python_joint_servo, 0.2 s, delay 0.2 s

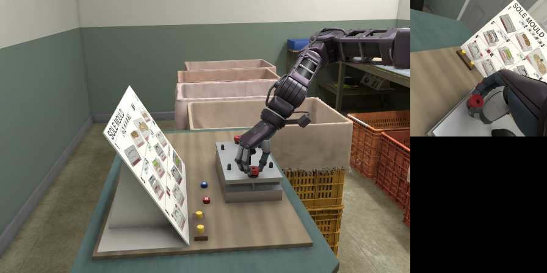R joints 88 51 -111 123 44 -48 59, 453 -90 94, 0 0 -100, 84 54 0, 20, tips 10 23 104, 19 55 105, 4 57 105, -9 34 48, -18 35 43. Torso joints 665. Base. Camera 367 758 483, 22 -91 -34, -97 -23 -2
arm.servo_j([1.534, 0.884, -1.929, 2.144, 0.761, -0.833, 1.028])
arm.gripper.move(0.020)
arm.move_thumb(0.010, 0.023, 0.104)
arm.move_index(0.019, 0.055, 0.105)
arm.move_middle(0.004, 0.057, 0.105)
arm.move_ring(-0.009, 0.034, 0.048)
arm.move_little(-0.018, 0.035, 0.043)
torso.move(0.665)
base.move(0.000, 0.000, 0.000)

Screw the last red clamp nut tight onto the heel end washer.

arm.servo_j([1.486, 0.866, -1.876, 2.176, 0.680, -0.983, 1.223])
arm.gripper.move(0.005)
arm.move_thumb(0.019, 0.057, 0.088)
arm.move_index(0.017, 0.038, 0.099)
arm.move_middle(0.004, 0.039, 0.097)
arm.move_ring(-0.009, 0.034, 0.047)
